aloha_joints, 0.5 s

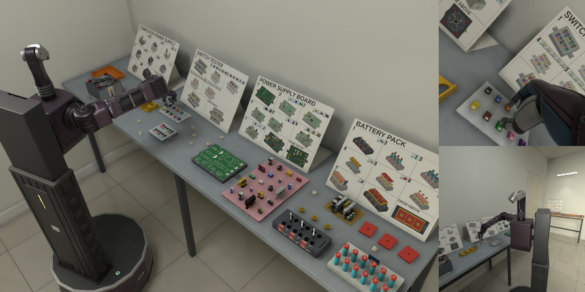R joints 98 33 -119 87 59 -59 89, 606 -164 61, -4 1 -100, 94 -34 -4, 13, tips 12 21 104, 13 58 106, 5 36 62, -8 34 55, -17 33 50. Torso joints 594. Base. Camera -810 -1262 1210, 67 39 -64, 46 -89 -6
[1.702, 0.579, -2.077, 1.519, 1.037, -1.037, 1.552, 0.16, 0.012, 0.021, 0.104, 0.013, 0.058, 0.106, 0.005, 0.036, 0.062, -0.008, 0.034, 0.055, -0.017, 0.033, 0.050, 0.594, 0.000, 0.000, 0.000]

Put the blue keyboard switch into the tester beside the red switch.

[1.632, 0.481, -2.051, 1.309, 1.033, -0.975, 1.485, 0.16, 0.013, 0.022, 0.104, 0.013, 0.057, 0.106, 0.005, 0.036, 0.062, -0.008, 0.034, 0.055, -0.017, 0.033, 0.050, 0.594, 0.000, 0.000, 0.000]
